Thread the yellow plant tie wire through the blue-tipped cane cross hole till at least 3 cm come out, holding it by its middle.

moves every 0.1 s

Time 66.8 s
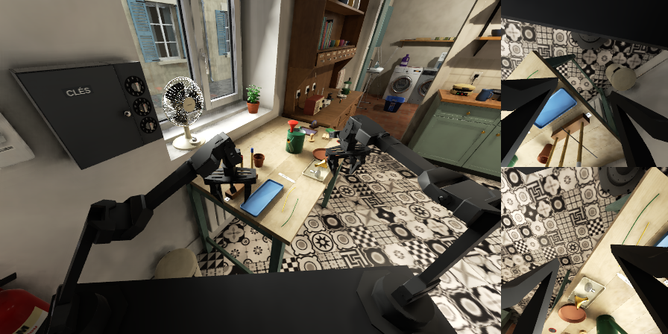C536 R590611386500600499400500495066 L487611351499600500400499495066

R500494499502500501500 L498489499501500498500
R494498503503502500500 L497489503502503497500
R485504509504504500486 L495489509504507497500
R472515518506507500500 L491489518506512496500
R460527527508510500477 L487487526509517496500
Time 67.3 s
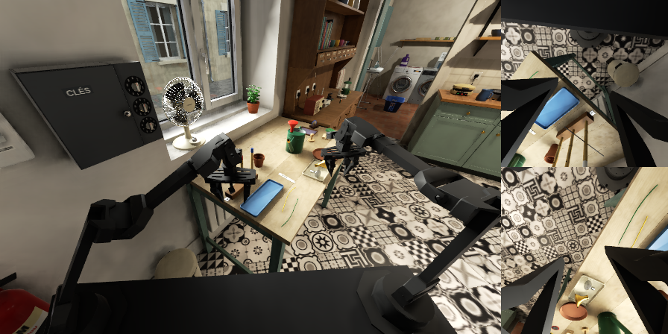C536 R585614389501600502400501501040 L487613354499600502400499504066

R451536533509513499500 L484482530511520494500
R447542536510514499486 L482477532512521493500
R446547536510514499500 L481474532513522492500
R447549536510514499500 L481473531513522492500
R450551534511514499500 L480473531513522492500
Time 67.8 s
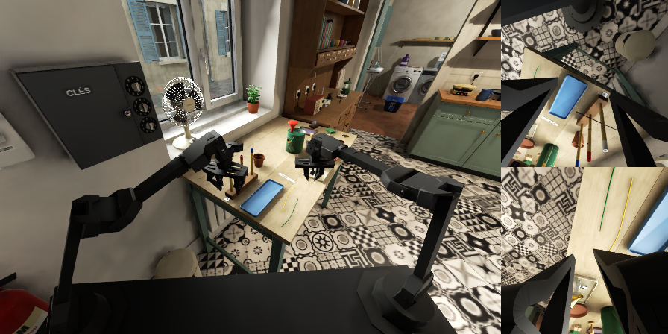C536 R566633402504599513402502522024 L482613367506599512407501535066

R452552532511514499500 L480474531513522493500
R457553528511513499500 L481475528512520493500
R463554524510512499500 L483476522510516494500
R472548518509510499500 L487476513508511494500
R482537513507507500500 L491476506
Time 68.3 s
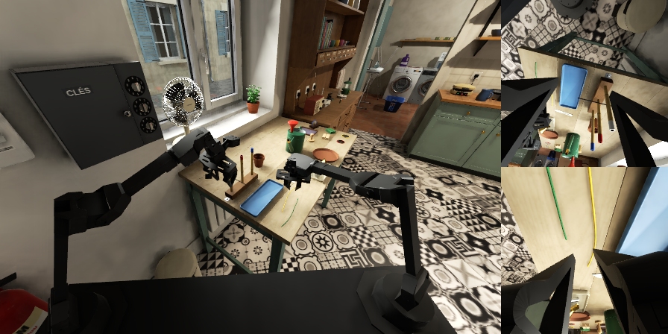C536 R552655411510597522408501540024 L477612377513597519418500557066

R489522508
R495511504
hold
hold
R498499501501501500500
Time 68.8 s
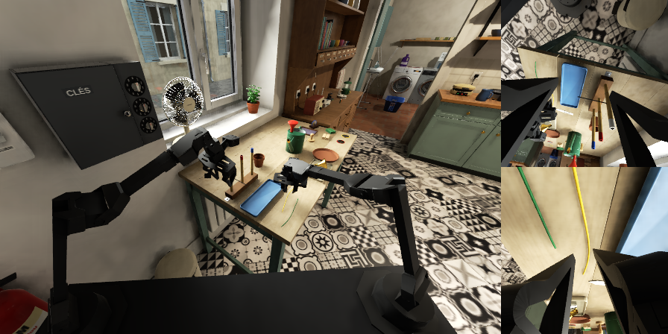C536 R550660412510596524409499542024 L477612377513597519418500558066

R495503500501503500500
R492509500501506501500
R492513499501508501500
R493516499502507501500
R495513500
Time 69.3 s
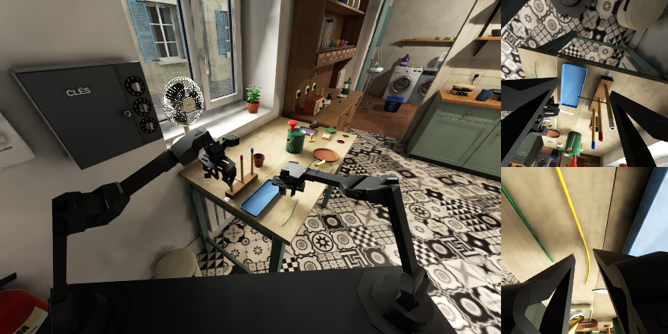C536 R549665412512596523413499550024 L477612377513597519418500558066

R497510501501502500500
R498506501
R499503501
hold
hold
R499505501
R498508501
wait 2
R499508501500500500477
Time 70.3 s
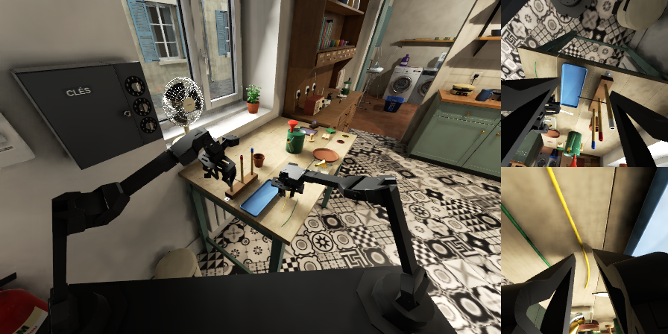C536 R549667412513596524414499550023 L477612377513597519418500558066

hold
R503508500
hold
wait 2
R504502500
R503495500499500500500
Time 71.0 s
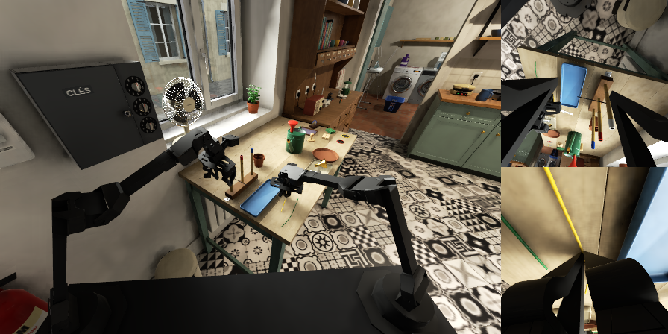C536 R547667412512596525413497550001 L477612377513597519418500558066

R500483500502495508500
R496470500506490518500
R490457498510486527500
R484445498513484533500
R478435499516484536500
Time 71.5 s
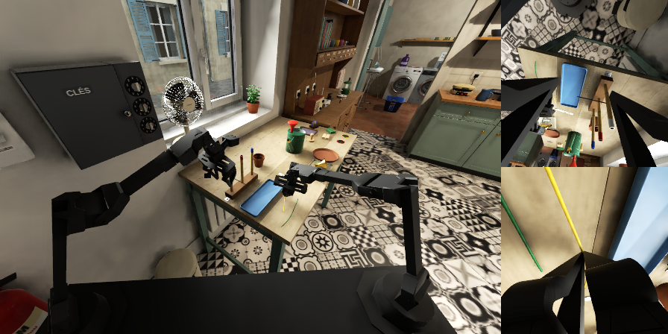C536 R545663410488595528410478537001 L477612377513597519418500558066

R475433498517485537500
R471436497517485537500
R467440496516485537500
R464445499516486537500
R461450501515487537500
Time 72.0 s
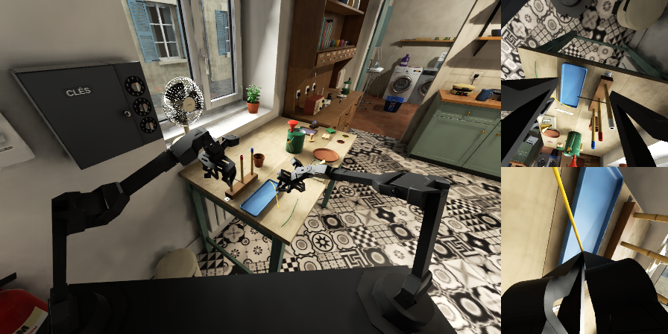C536 R531646408436570532427432503000 L477612377513597519418500558066

R459454505514487537500
R459460508512488535500
R463474512508490528500
R469481518506494520500
R478485519
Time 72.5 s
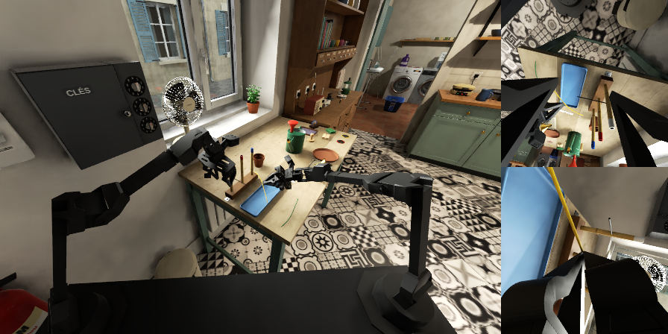C536 R517636411411537528458411484000 L477612377513597519418500558066

R485488516
R491490511
hold
R496491503501499502500
hold
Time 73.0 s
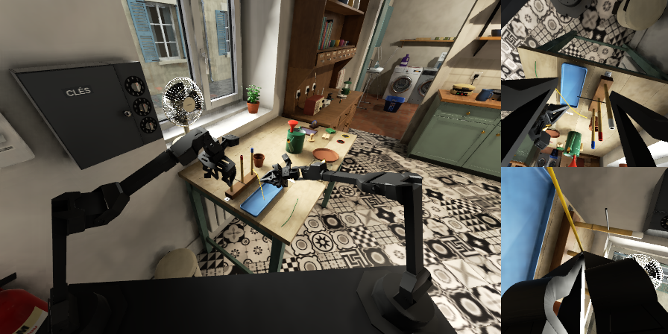C536 R515636414410535528460410483000 L477612377513597519418500558066

hold
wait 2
R504490508506499504500
R510488514511499506500
R513487522514499507500
R513486526513499507500
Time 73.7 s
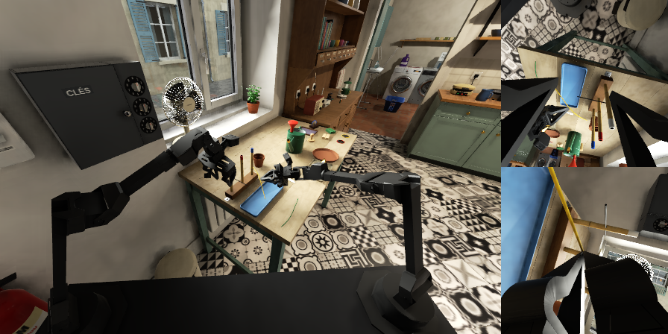C536 R516635416409529529463410475000 L477612377513597519418500558066

R507487525510499506500
R503487521506500504500
R500489514
hold
hold
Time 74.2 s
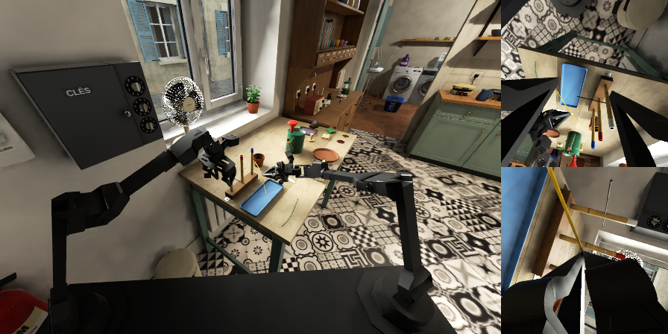C536 R518634423408524530467411469000 L477612377513597519418500558066

hold
hold
R500491505
R499492507
R499492508
R499492508
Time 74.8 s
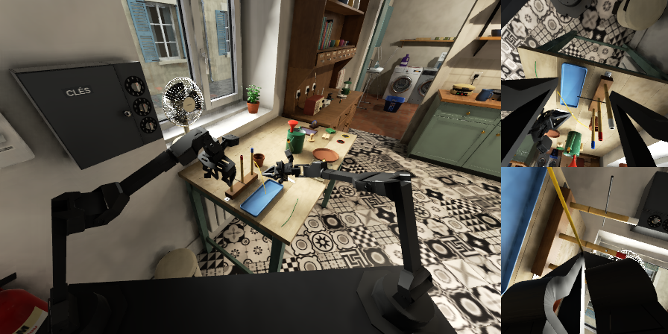C536 R518634424408524530467411469000 L477612377513597519418500558066

R499491508
R499491508
hold
hold
hold
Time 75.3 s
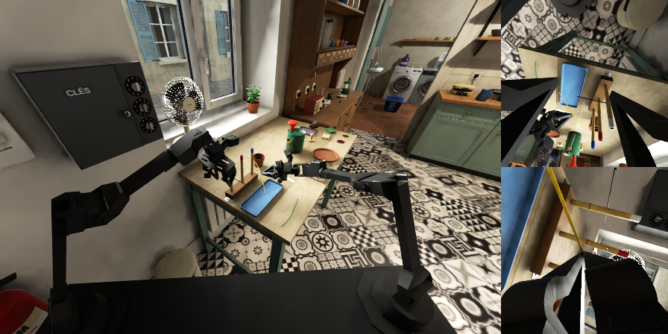C536 R517634425408524530467411469000 L477612377514597519418500558066

hold
R499491506502500501500
R498491508
R497491510503500500500
R498491510
hold
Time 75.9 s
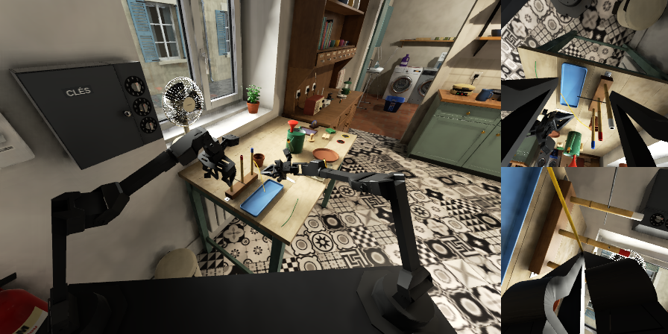C536 R516634427408524530467411468000 L477612377514597519418500558066

hold
R500492505
hold
hold
R499491506
R498491508
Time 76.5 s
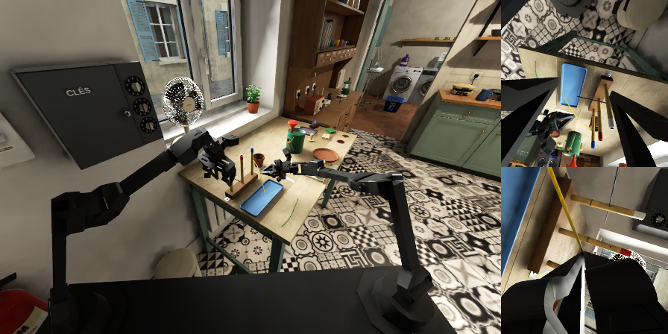C536 R516634428408524530466412468000 L477612377514597519418500558066

R497491508
R497491508
hold
R499490506502500501500
hold
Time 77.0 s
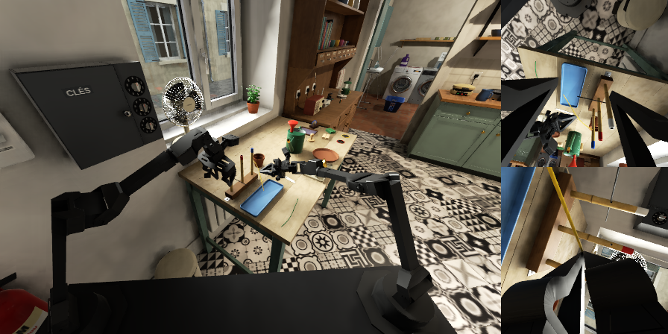C536 R515634430408524530466412468000 L477612377514597519418500558066

hold
hold
R499491504
R498490506
R496490509
R494489513501500501500
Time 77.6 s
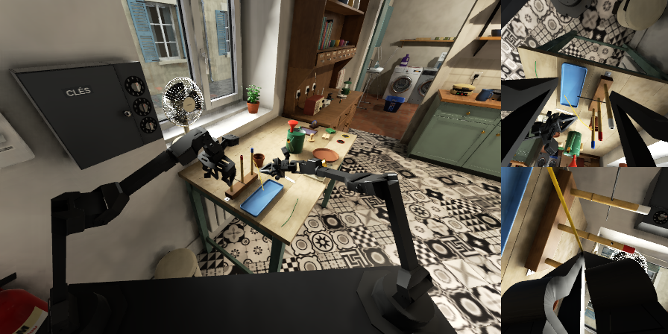C536 R515634431408524530466412468000 L477612377514597519418500558066

R493489516500499500500
R493488518498498500500
R493487520497497499500
R494486523496497498500
R494486524495496497500
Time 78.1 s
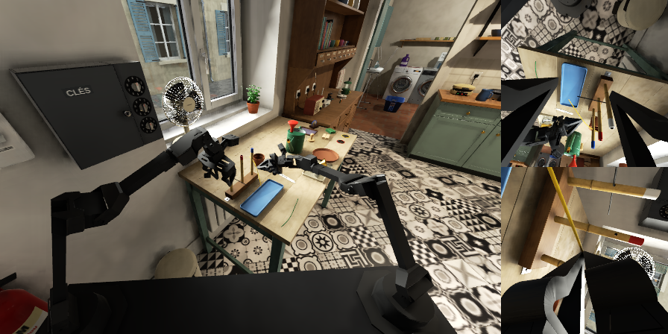C536 R512633437408528526465410472000 L477612377514597519418500558066

R494487523495496497500
R495488519496496497500
R497489514498497498500
R499490509
hold
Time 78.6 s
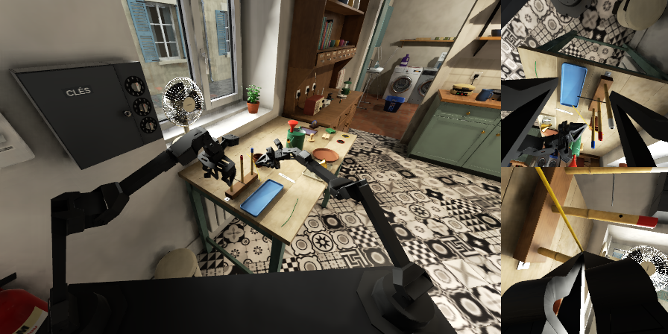C536 R510632443408533519463410478001 L477612377514597519418500558066

hold
R502490504
hold
hold
hold
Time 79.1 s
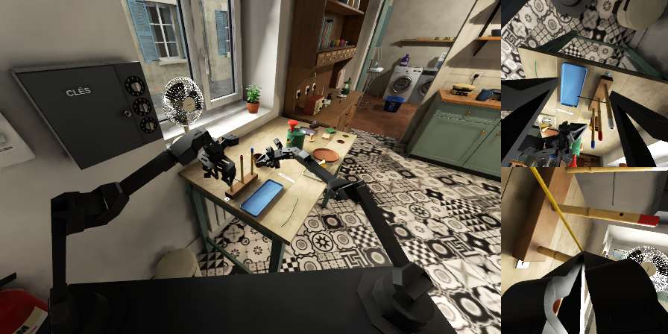C536 R509632444408534519463410478000 L477612377514597519418500558066

R502490503501500501515
hold
hold
R502489501
R502489501502500501515
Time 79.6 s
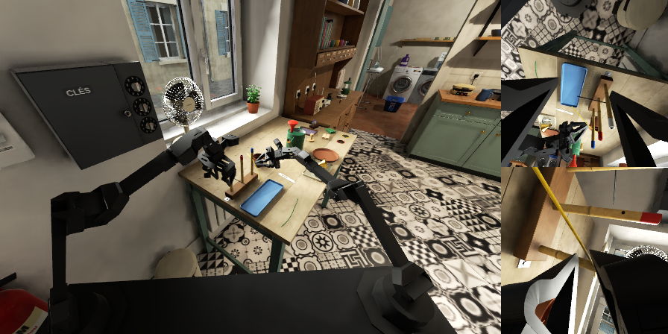C536 R510633444408534519462410478016 L477612377514597519418500558066

hold
R503488500502500501510
R509486498
R517483495
R528472489
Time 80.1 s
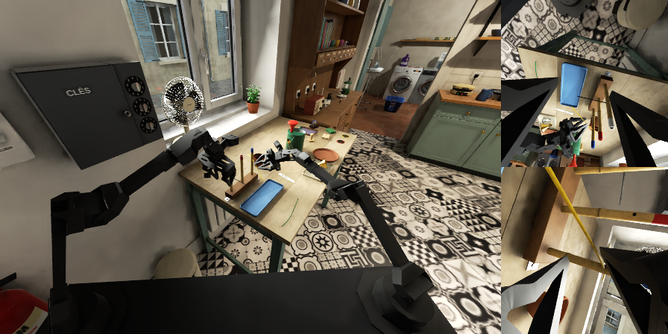C536 R511638444408536517461410481041 L477612377514597519418500558066

R536455484
R542450480
R543450478
R538452478
R530455480
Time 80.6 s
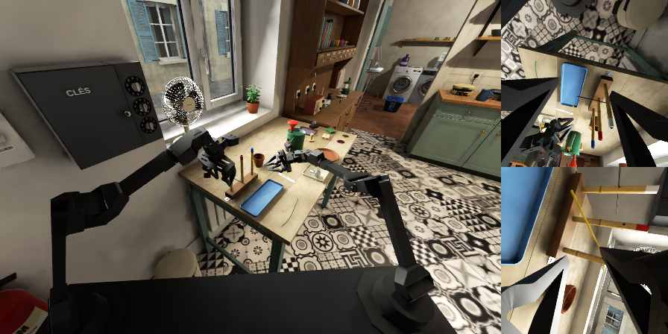C536 R525634437408536517461410481041 L477612377514597519418500558066

R520460486
hold
hold
hold
hold
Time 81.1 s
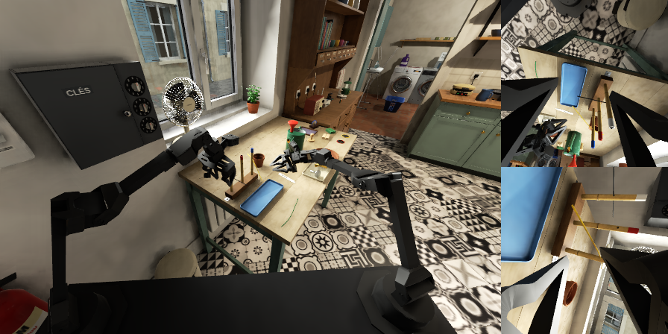C536 R530632434408536518461410481041 L477612377514597519418500558066

hold
hold
hold
hold
hold
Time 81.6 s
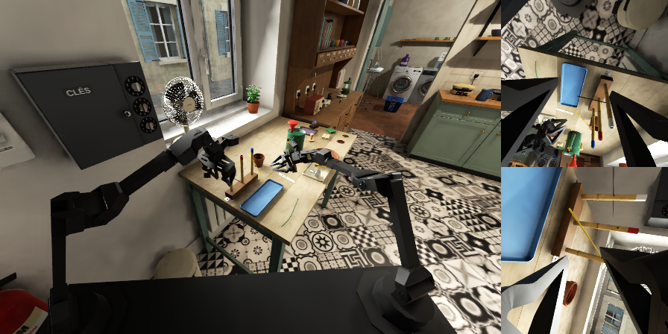C536 R530632434408536518461410481041 L477612377514597519418500558066

hold
hold
hold
hold
hold
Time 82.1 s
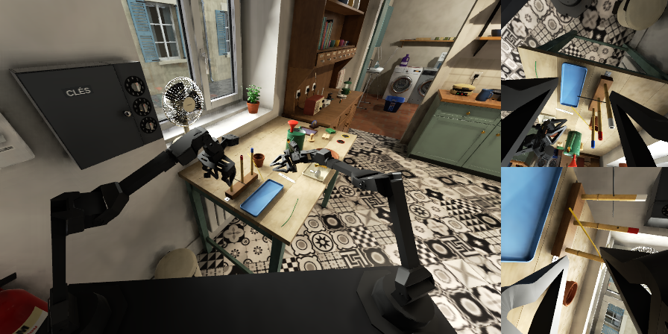C536 R530632434408536518461410481041 L477612377514597519418500558066

hold
hold
hold
hold
hold
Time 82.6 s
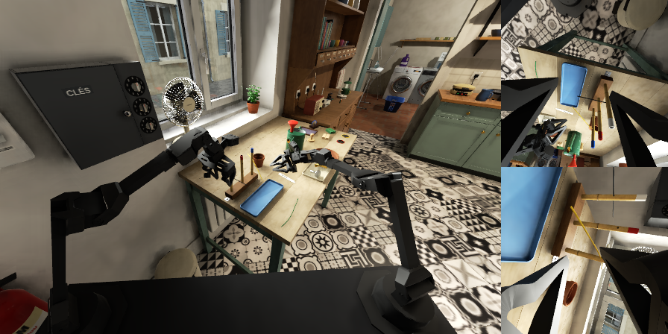C536 R530632434408536518461410481041 L477612377514597519418500558066

done
